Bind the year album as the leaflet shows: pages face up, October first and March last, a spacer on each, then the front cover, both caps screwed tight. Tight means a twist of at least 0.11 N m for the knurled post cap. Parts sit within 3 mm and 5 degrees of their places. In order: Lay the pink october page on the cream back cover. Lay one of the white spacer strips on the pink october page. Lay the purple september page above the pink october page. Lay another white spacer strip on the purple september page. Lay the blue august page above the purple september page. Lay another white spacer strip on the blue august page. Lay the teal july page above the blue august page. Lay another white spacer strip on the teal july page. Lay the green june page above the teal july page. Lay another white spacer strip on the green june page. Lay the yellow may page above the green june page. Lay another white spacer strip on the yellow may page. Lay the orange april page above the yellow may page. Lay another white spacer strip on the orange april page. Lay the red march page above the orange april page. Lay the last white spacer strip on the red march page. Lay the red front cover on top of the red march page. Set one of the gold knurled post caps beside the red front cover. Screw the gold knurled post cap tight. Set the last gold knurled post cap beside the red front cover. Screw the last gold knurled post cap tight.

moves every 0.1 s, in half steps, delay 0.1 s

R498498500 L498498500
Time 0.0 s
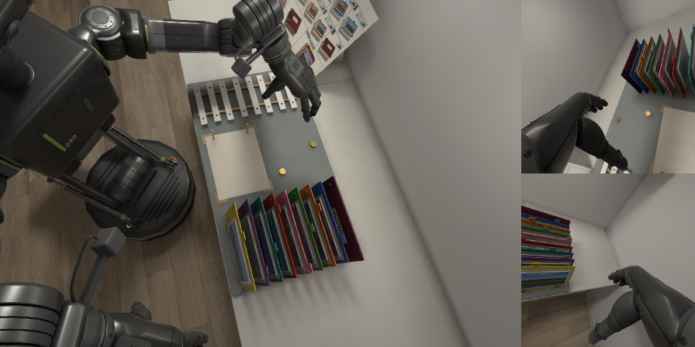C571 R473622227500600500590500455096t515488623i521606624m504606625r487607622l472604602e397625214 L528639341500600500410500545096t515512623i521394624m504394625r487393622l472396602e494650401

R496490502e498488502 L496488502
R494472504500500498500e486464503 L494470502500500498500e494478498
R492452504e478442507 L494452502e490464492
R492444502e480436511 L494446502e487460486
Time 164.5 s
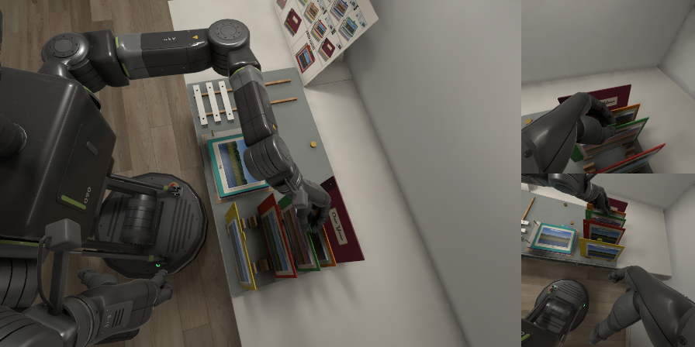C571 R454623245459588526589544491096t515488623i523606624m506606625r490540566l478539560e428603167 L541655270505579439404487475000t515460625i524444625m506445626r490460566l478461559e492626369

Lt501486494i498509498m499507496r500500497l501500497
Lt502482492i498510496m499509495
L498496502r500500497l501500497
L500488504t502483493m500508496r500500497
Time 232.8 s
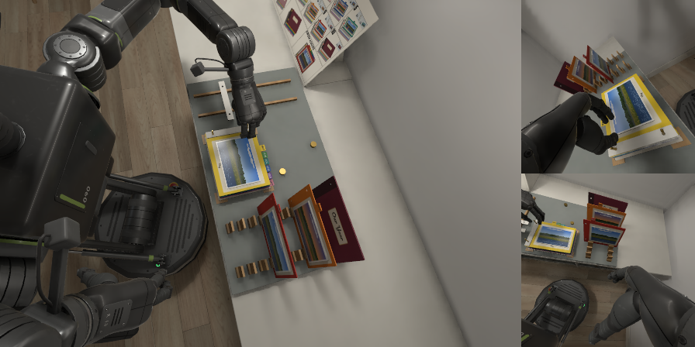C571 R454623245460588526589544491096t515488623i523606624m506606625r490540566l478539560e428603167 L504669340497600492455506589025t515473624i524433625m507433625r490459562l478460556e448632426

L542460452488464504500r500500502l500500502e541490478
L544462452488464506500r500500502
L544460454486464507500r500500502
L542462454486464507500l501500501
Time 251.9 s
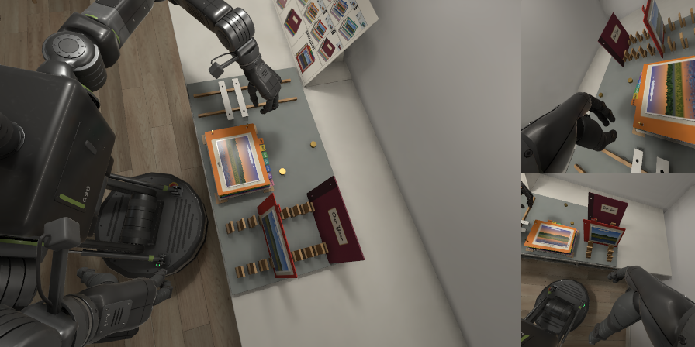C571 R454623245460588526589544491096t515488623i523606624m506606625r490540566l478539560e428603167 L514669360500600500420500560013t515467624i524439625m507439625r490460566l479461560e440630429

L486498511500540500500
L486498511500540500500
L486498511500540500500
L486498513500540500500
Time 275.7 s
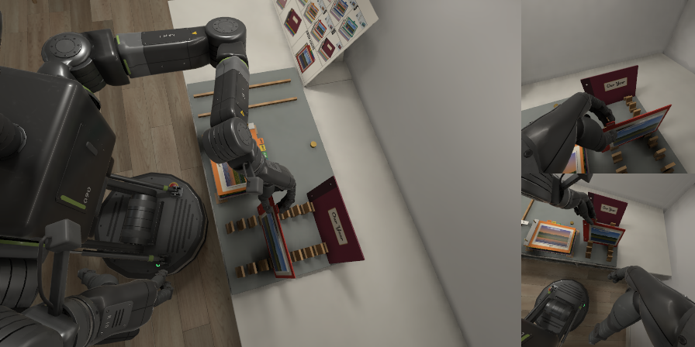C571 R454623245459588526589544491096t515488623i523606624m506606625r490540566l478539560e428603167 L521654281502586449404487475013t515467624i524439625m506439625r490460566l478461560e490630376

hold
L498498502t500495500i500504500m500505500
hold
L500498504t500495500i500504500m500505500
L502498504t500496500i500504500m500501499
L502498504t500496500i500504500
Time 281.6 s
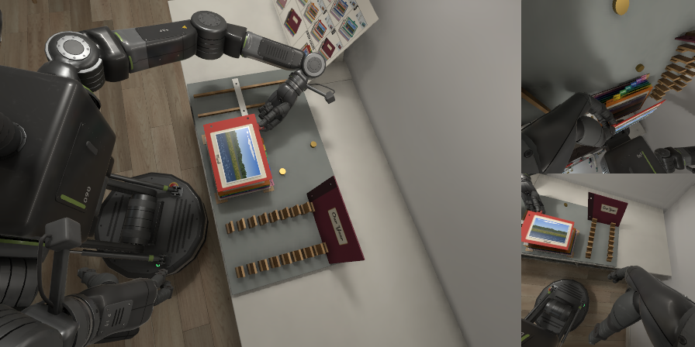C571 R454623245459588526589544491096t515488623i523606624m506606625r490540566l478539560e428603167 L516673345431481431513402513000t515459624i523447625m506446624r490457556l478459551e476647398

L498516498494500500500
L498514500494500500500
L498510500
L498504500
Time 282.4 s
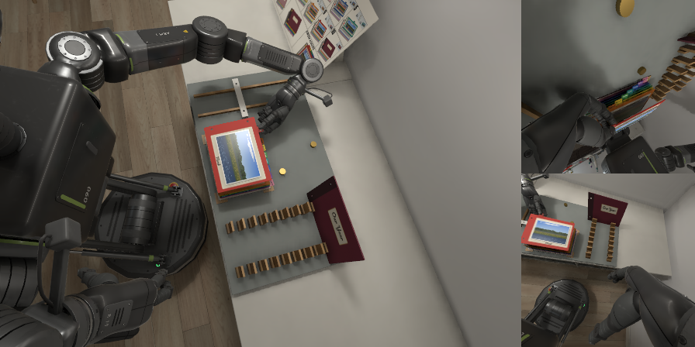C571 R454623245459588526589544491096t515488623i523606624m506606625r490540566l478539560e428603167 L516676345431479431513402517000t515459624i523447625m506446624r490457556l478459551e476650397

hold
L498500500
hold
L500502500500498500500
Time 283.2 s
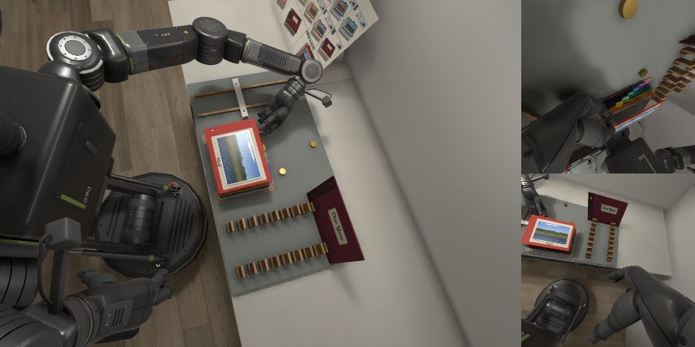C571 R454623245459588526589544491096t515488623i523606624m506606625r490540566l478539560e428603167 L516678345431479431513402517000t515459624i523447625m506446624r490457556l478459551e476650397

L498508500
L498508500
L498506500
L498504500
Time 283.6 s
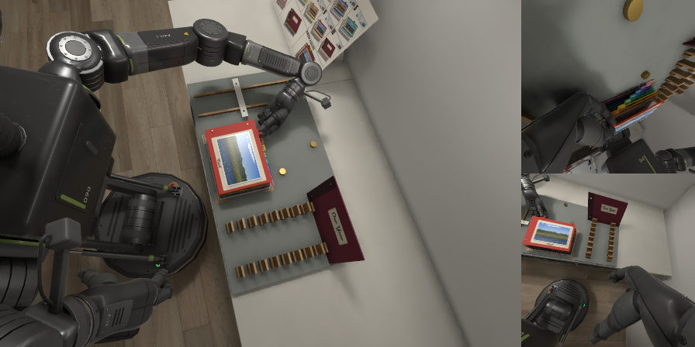C571 R454623245459588526589544491096t515488623i523606624m506606625r490540566l478539560e428603167 L516680345431479431513402517000t515459624i523447625m506446624r490457556l478459551e476651396

hold
hold
hold
L498498498t501491497i499504498m500502499
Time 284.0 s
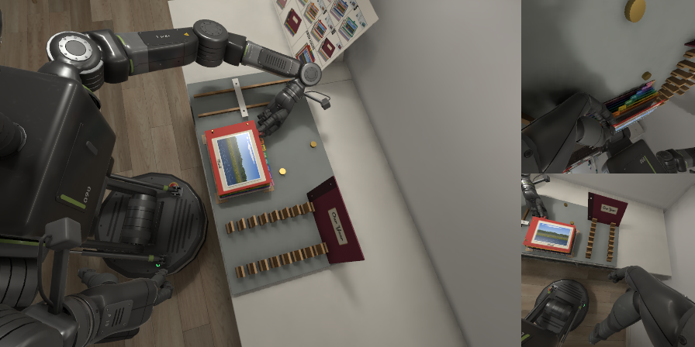C571 R454623245459588526589544491096t515488623i523606624m506606625r490540566l478539560e428603167 L516681345431479431513402517000t515459624i523447625m506446624r490457556l478459551e476651396

L498500500t500499500i500501500m500501500
L498500500t500501500i500499500m500499500
Lt500501500i500498500m500498500
L498496500502500498500t500501500i500498500m500497500
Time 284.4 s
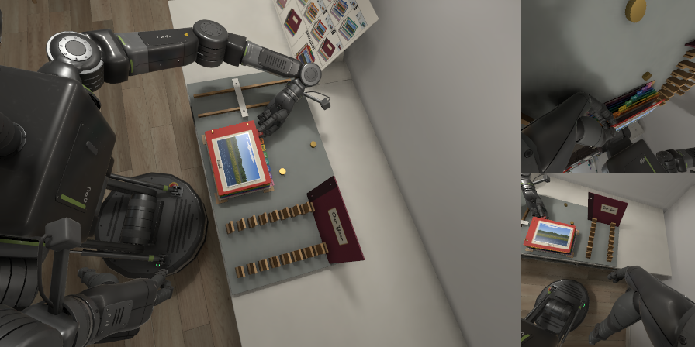C571 R454623245459588526589544491096t515488623i523606624m506606625r490540566l478539560e428603167 L516681345431479431513402517002t515462624i523445625m506445624r490457556l478459551e476652396

L498494500506500494500t500502499i500497500m500497500
L498490500514500487500t500505500i500496500m500494501r500500503l500501503
L496488498519500481500i500496500m500494501r500501504
L496486498523500477500m500494501r500502507l501502506
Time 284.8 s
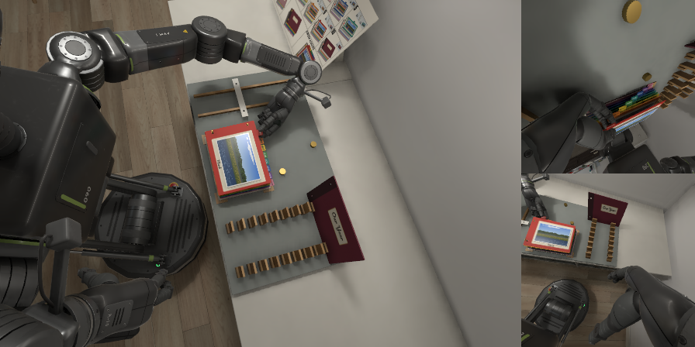C571 R454623245459588526589544491096t515488623i523606624m506606625r490540566l478539560e428603167 L516680345430490429506401509010t515466624i523441625m506440625r490458558l478459553e475649399

L496488498527500475500
L496488498529500473500i501499500m501496501r500500503l500500503
L494490496529500471500m500499500r500500502l500500502
L494490496529500471500m500502500r500500502e485466527
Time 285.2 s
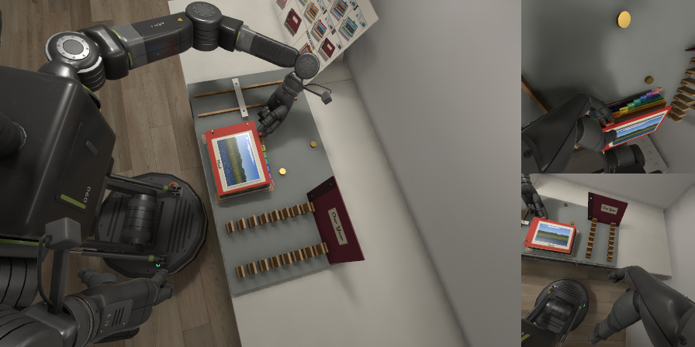C571 R454623245459588526589544491096t515488623i523606624m506606625r490540566l478539560e428603167 L515679345430517430487401489014t515467624i524439625m506436625r490459564l478461558e472643405

L494492496527500473500m500503500
L498494496525500475500r500500502l501500501
L498496498521500477500
L502494498519500481500
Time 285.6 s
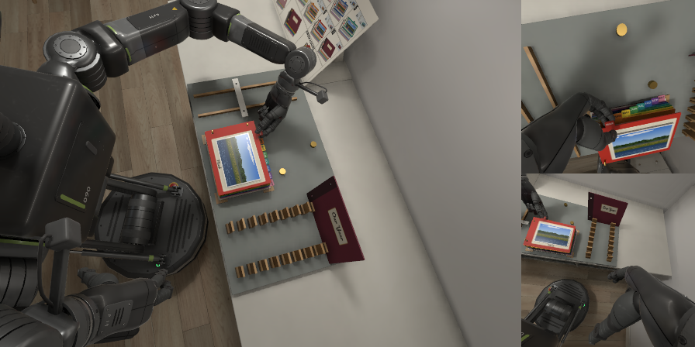C571 R454623245459588526589544491096t515488623i523606624m506606625r490540566l478539560e428603167 L515679344436541435469409472013t515467624i524439625m506439625r490459566l479461559e470638409

L504496500515500485500
L508496502510500490500
L508496504508500492500
L508496504508500492500
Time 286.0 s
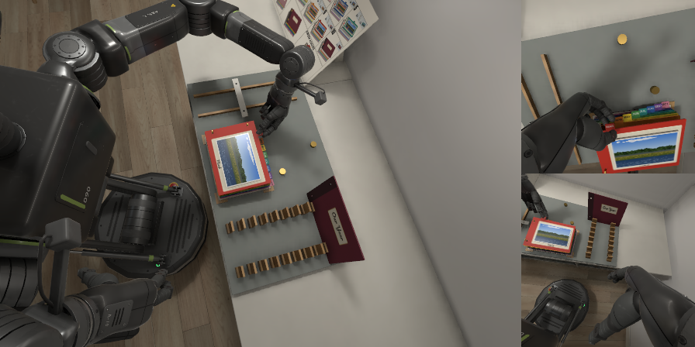C571 R454623245459588526589544491096t515488623i523606624m506606625r490540566l478539560e428603167 L517679345440552439462414465013t515467624i524439625m506439625r490459566l479461560e470636409

L508496502508500492500
L508494502506504490500
L506492504506508488500
L502492506505516484500
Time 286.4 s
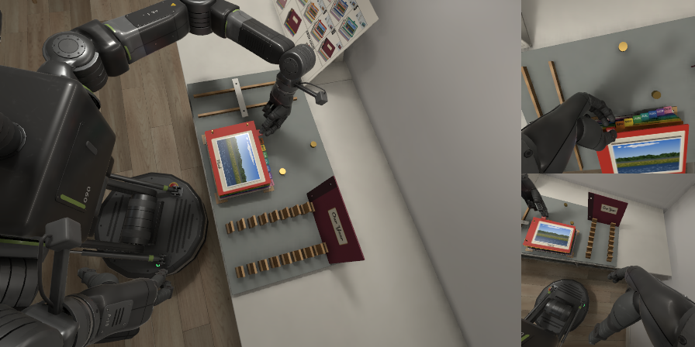C571 R454623245459588526589544491096t515488623i523606624m506606625r490540566l478539560e428603167 L519679345442559444455419462013t515467624i524439625m506439625r490459566l479461560e470635408

L498490508505520480500
L494488510503526478500
L494486512503528476500
L492486510503530474500
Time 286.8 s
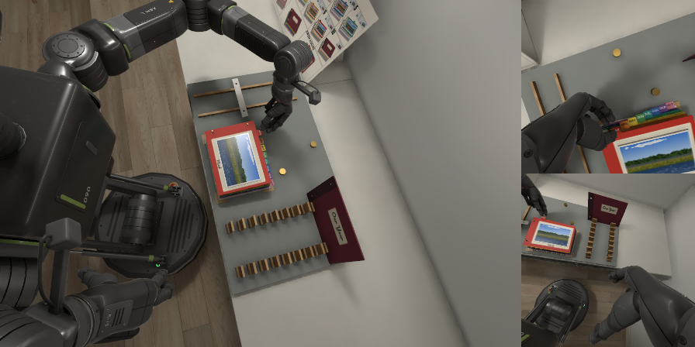C571 R454623245459588526589544491096t515488623i523606624m506606625r490540566l478539560e428603167 L519678348443569455438428469013t515467624i524439625m506439625r490459566l479461560e468634411

L492486510503530474500
L492486510505530474500
L492486510505530474500
L492486510503530474500e479488519
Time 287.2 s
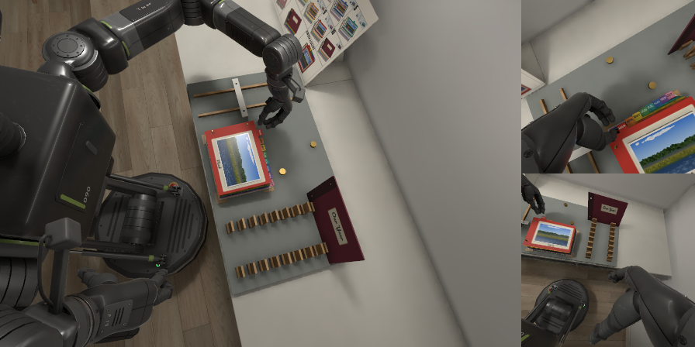C571 R454623245459588526589544491096t515488623i523606624m506606625r490540566l478539560e428603167 L518676350449580469420442482013t515467624i524439625m506439625r490459566l479461560e465633414

L492488510503530476500
L492488510503530476500
L492488510503530474500
L490488512503530474500
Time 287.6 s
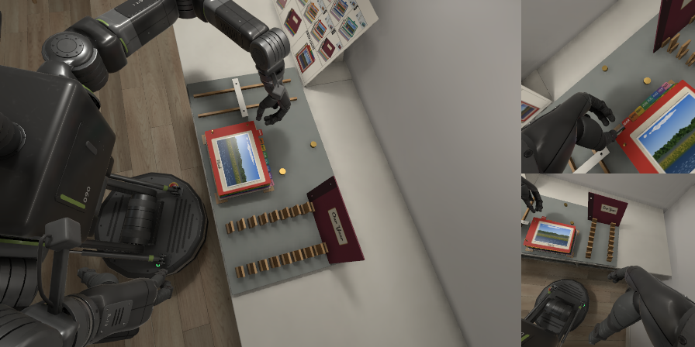C571 R454623245459588526589544491096t515488623i523606624m506606625r490540566l478539560e428603167 L517674353459589481409458500013t515467624i524439625m506439625r490459566l479461560e460631418

L490488512503530474500
L490488512503530474500
L490488512505530474500
L490488510505530476500
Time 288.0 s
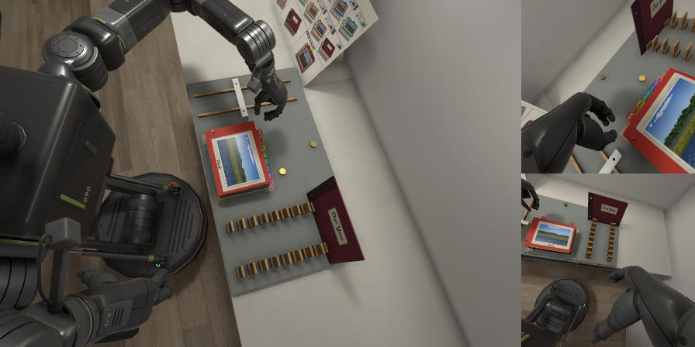C571 R454623245459588526589544491096t515488623i523606624m506606625r490540566l478539560e428603167 L516672356473596491405475519013t515467624i524439625m506439625r490459566l479461560e453631423

L492488510503530476500
L492488512503530474500
L490488512503530476500
L490490512503530478500
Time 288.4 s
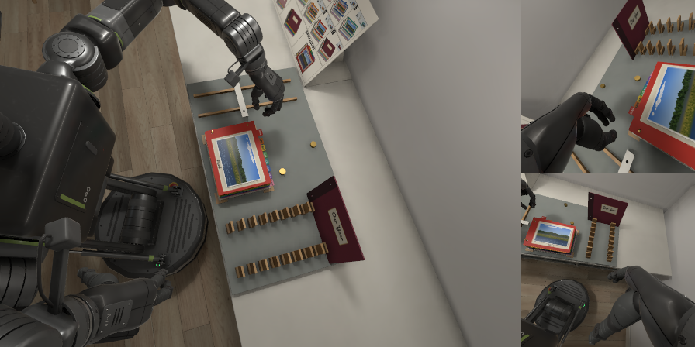C571 R454623245459588526589544491096t515488623i523606624m506606625r490540566l478539560e428603167 L515670359489599498408491539013t515467624i524439625m506439625r490459566l479461560e445630427

L490492512501532482500
L490494512499534486500
L492496512500536492500
L492498512500538496500
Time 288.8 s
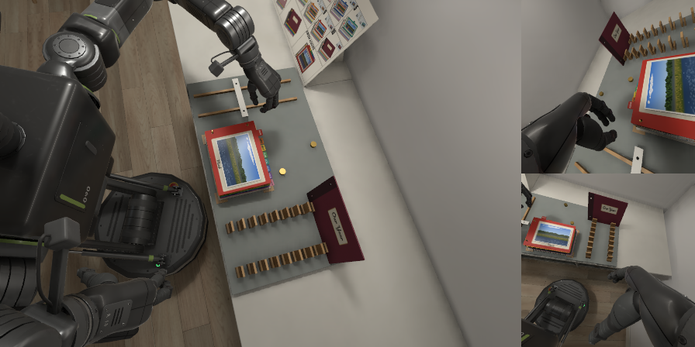C571 R454623245460588526589544491096t515488623i523606624m506606625r490540566l478539560e428603167 L514669361500600500420500560013t515467624i524439625m506439625r490459566l479461560e439630430

L492498510500540498500
L492498510500540500500
L492498510500540500500
L492498510500540500500
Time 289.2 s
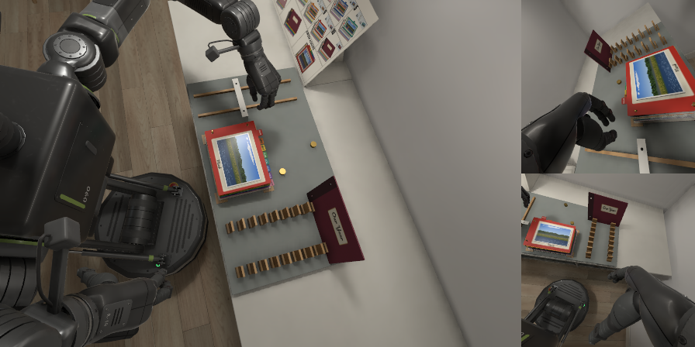C571 R454623245460588526589544491096t515488623i523606624m506606625r490540566l478539560e428603167 L512669364500600500440500580013t515467624i524439625m506439625r490459566l479461560e438630430

L492498512500540500500
L490500512500540502500
L490500510500540500500
L492498510500540500500e518498493
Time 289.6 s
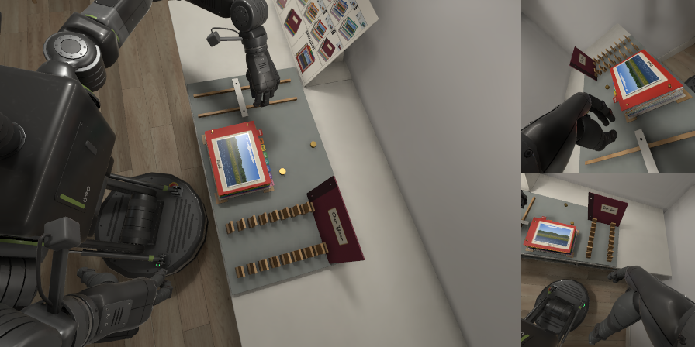C571 R454623245460588526589544491096t515488623i523606624m506606625r490540566l478539560e428603167 L511669366500600500464500593013t515467624i524439625m506439625r490459566l479461560e439631429

L492498510500540500500
L492498512500540500500
L490498512500540500500
L492498510502540500500
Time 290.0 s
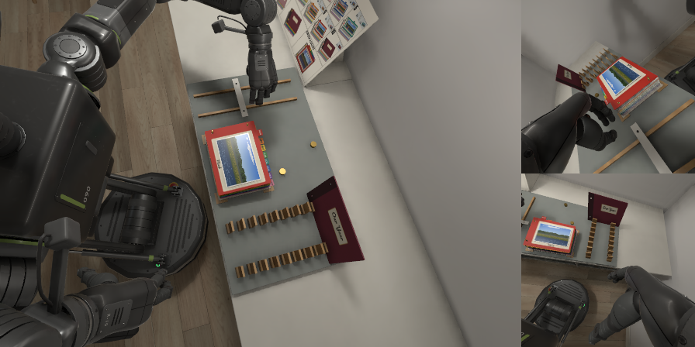C571 R454623245460588526589544491096t515488623i523606624m506606625r490540566l478539560e428603167 L509669369500600499492501600013t515467624i524439625m506439625r490459566l479461560e443631428

L492498510502540500500
L492500510500540502500
L490498510500540502500
L492498510500540500500
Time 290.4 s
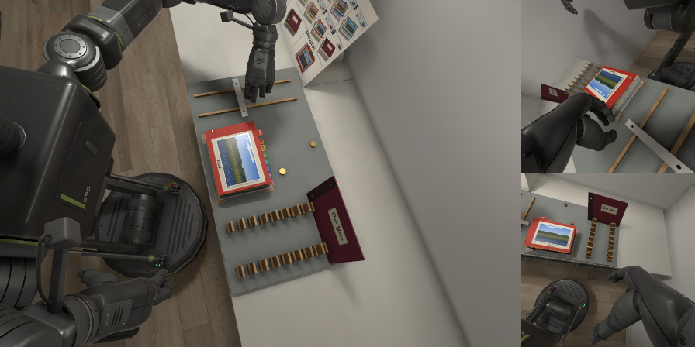C571 R454623245460588526589544491096t515488623i523606624m506606625r490540566l478539560e428603167 L508669371500600499520501598013t515467624i524439625m506439625r490459566l479461560e448632426

L492498510500540500500
L490500510500538500500
L490502510502538500500e520498489
L490504508502540500500e520496489
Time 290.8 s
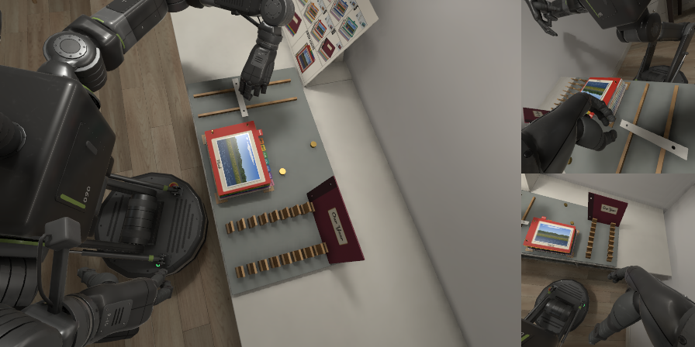C571 R454623245460588526589544491096t515488623i523606624m506606625r490540566l478539560e428603167 L506670373500600499547500588013t515467624i524439625m506439625r490459566l479461560e452633423

L490506506502540500500
L488510508500540500500
L488510506500536500500
L492508504500524500500
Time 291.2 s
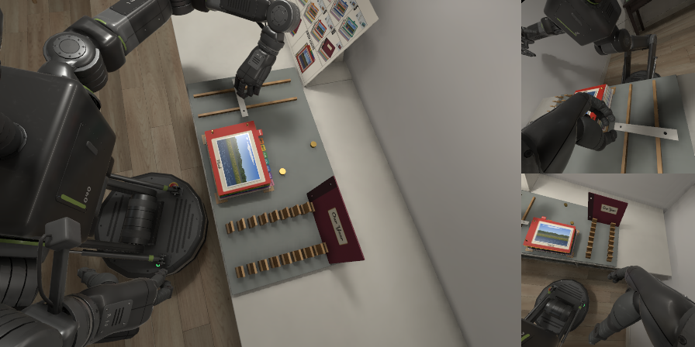C571 R454623245460588526589544491096t515488623i523606624m506606625r490540566l478539560e428603167 L504672375500600499569500572013t515467624i524439625m506439625r490459566l479461560e456633421

L496502500
hold
hold
L494504502500516500500
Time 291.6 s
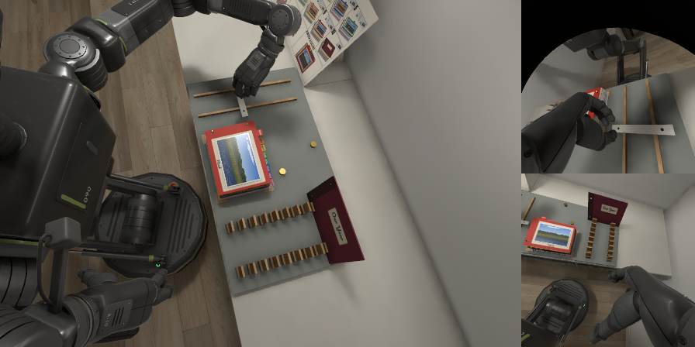C571 R454623245460588526589544491096t515488623i523606624m506606625r490540566l478539560e428603167 L504672375500600500572500569013t515467624i524439625m506439625r490459566l479461560e456633421

L490510506500532500500
L488514506502538500500
L488512506502538500500e512496492
L488514504500538500500e510488494
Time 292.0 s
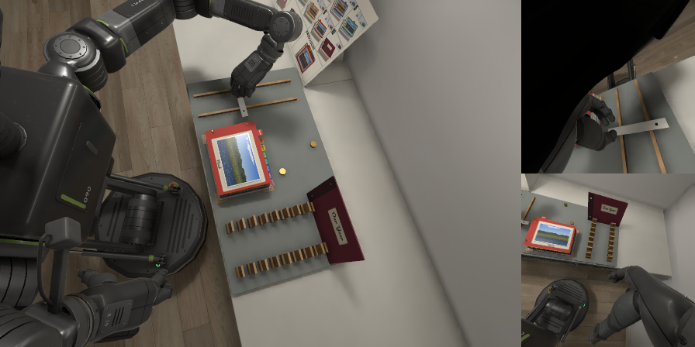C571 R454623245459588526589544491096t515488623i523606624m506606625r490540566l478539560e428603167 L502675376500600500587500550013t515467624i524439625m506439625r490459566l479461560e458634419

L488516506500538500500e508484496
L490524506500532500500e508488496
L492526504500524500500e508490496
L494524502500514500500e504492498
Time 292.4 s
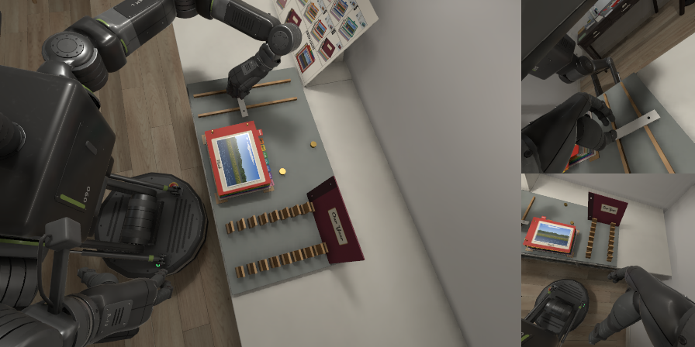C571 R454623245459588526589544491096t515488623i523606624m506606625r490540566l478539560e428603167 L500679378500600500596500529013t515467624i524439625m506439625r490459566l479461560e460631418

L496520500500508500500e504494498
L498510500
hold
hold
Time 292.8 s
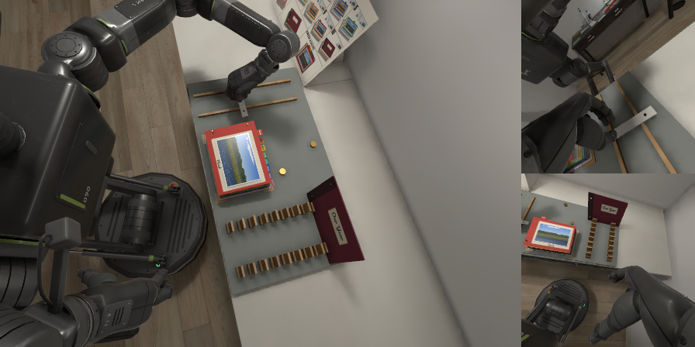C571 R454623245459588526589544491096t515488623i523606624m506606625r490540566l478539560e428603167 L500683378500600500597500525013t515467624i524439625m506439625r490459566l479461560e460631418

hold
L498502500t500506500i500495500m500495500
L498506500t500507500i500494500m500494500
L500512500
L500516500
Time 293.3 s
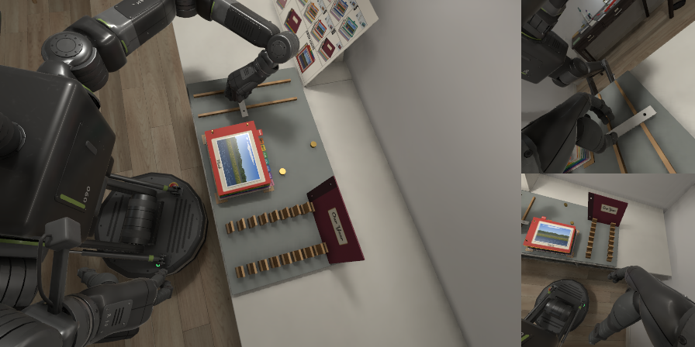C571 R454623245460588526589544491096t515488623i523606624m506606625r490540566l478539560e428603167 L500684378500600500597500526025t514473624i524433625m506433625r490459566l479461560e460631418

L498522498
L498522498
L498520500
L500516500
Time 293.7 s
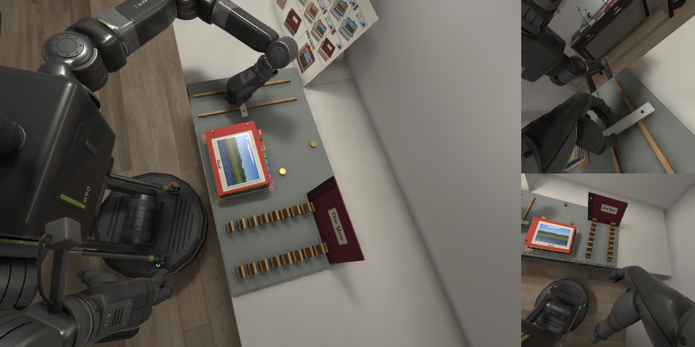C571 R454623245459588526589544491096t515488623i523606624m506606625r490540566l478539560e428603167 L500689378500600500597500525026t514473624i524433625m506433625r490459566l479461560e460633418

L500512500
L500506498
L498502500
hold
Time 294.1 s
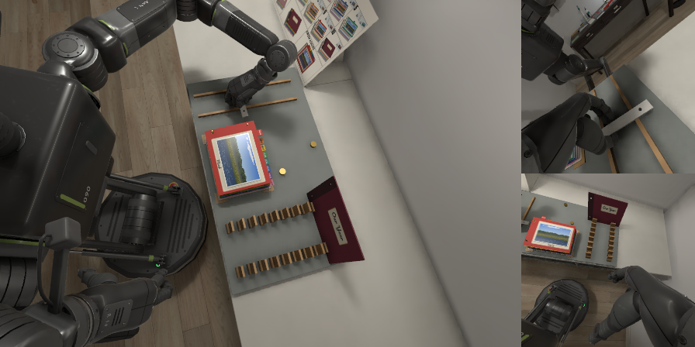C571 R454623245459588526589544491096t515488623i523606624m506606625r490540566l478539560e428603167 L500691378500600500597500526026t514473624i524433625m506433625r490459566l479461560e460634418

L498498500
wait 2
Lt501494500i500504500m500505500
hold
Lt500494500i500504500m500505500
Lt500500499i500504500m500501500
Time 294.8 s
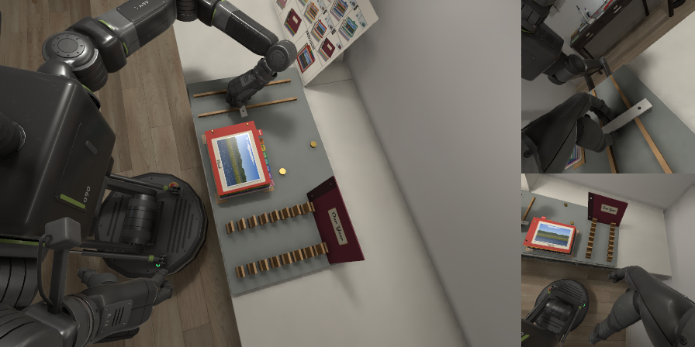C571 R454623245459588526589544491096t515488623i523606624m506606625r490540566l478539560e428603167 L500691378500600500597500526018t515469625i524436625m506437626r490459566l479461560e460634418

Lt500498499i499500500m500502499
Lt501493498i499501499m500503498r500500499l500500499
Lt501490498i499502499m500504498r500500497l500500497
Ll501500497
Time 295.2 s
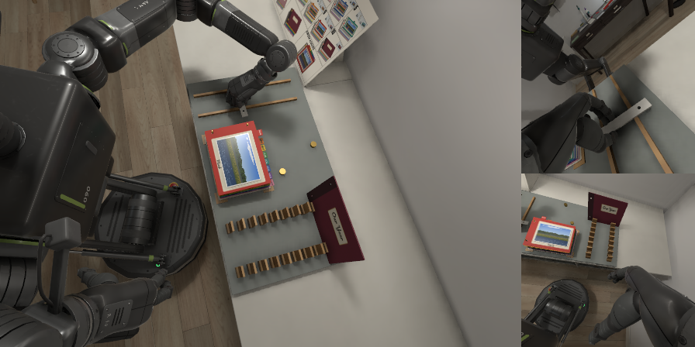C571 R454623245459588526589544491096t515488623i523606624m506606625r490540566l478539560e428603167 L500691378500600500597500526017t515468624i524436625m507437625r490459565l479461558e460634418

Li500503499r500500497
Lt500493498r500500497l501499498
L498496500l500500498
L498490498r500500497l500500498
